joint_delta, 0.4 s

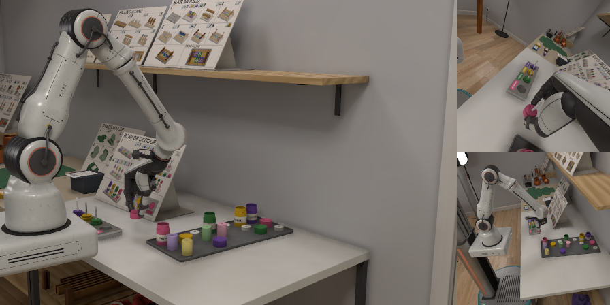R joints -5 19 125 33 63 -143, 427 174 105, -9 1 -100, -10 99 2, 19, tips 21 39 176, 21 95 178, 9 65 89, -14 61 79, -31 60 72. Torso joints 517. Base. Camera -337 -1416 626, 57 80 -19, 82 -58 1

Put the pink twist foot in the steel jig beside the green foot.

R395539467462536460485t501512497i502488497m500500500r500500500l501499501 B500500500
